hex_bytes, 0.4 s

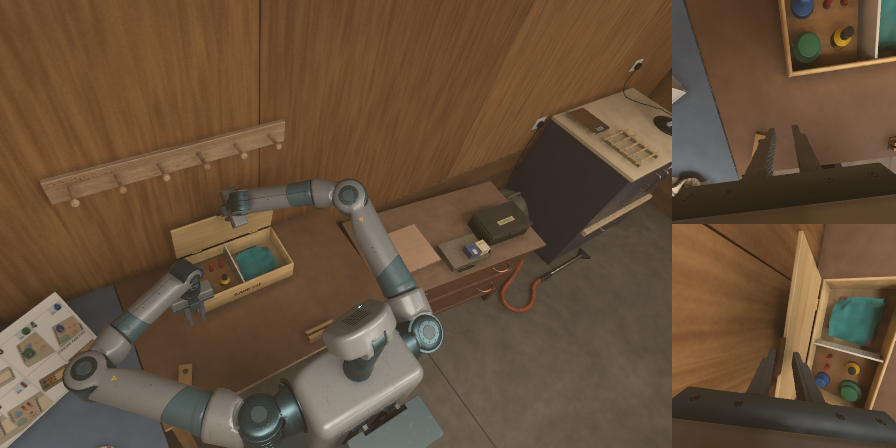R -222 1224 991, -29 83 48, 43 56 -71, 30. L -272 1362 639, 3 100 -6, 85 1 52, 30. Base. Camera 1537, 11 77 62, 99 -14 0

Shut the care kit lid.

7F8BF07419AC8127EAC3F800800800800800800C3F800800800
